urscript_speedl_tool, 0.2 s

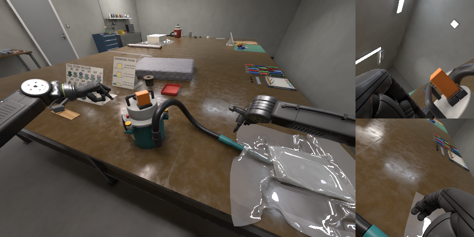R 278 385 403, -14 98 11, 55 -1 84, 64, tips 13 1 104, 20 78 106, 6 78 106, -8 34 55, -18 33 50. L -285 260 441, 54 77 35, -64 64 -43, 0, tips 17 -37 68, 14 -40 104, 5 -37 63, -8 -33 55, -18 -32 50. Base. Head 0 40. Camera 573, 0 65 76, 100 0 0

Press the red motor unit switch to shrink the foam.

speedl(in_tool([0.020, -0.056, -0.187, 0.00, 0.00, 0.00]), a=5) # right
rq_move(51) # right
set_thumb([0.000, 0.000, 0.000]) # right
set_index([0.000, 0.000, 0.000]) # right
set_middle([0.000, 0.000, 0.000]) # right
set_ring([0.000, 0.000, 0.000]) # right
set_little([0.000, 0.000, 0.000]) # right
speedl(in_tool([0.000, 0.000, 0.000, 0.00, 0.00, 0.00]), a=5) # left
rq_move(255) # left
set_thumb([0.000, 0.000, 0.000]) # left
set_index([0.000, 0.000, 0.000]) # left
set_middle([0.000, 0.000, 0.000]) # left
set_ring([0.000, 0.000, 0.000]) # left
set_little([0.000, 0.000, 0.000]) # left
set_base([0.000, 0.000, 0.00])
set_head([0.00, 0.00])
